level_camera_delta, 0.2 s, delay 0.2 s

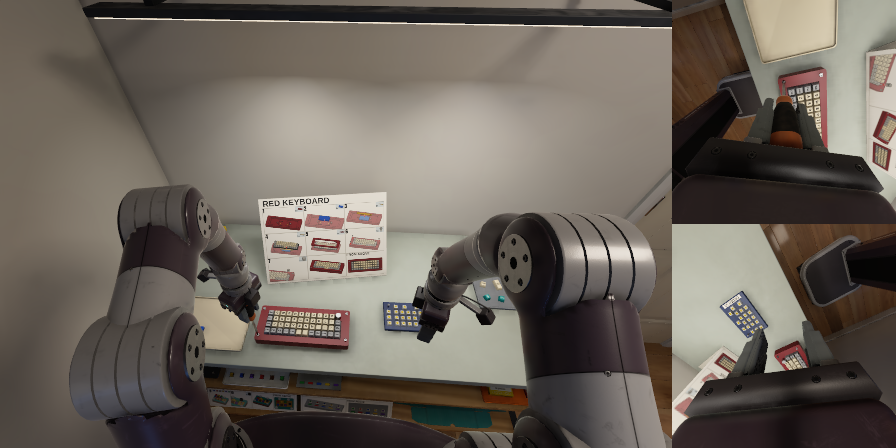R 208 658 322, 0 100 -1, -39 -1 -92, 50. L -231 738 399, 0 100 -1, 45 0 89, 30. Base. Head 4 45. Camera 1769, 0 71 70, 100 0 0

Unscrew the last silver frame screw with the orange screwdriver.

R500500500 L500504500500417500470 B500500500
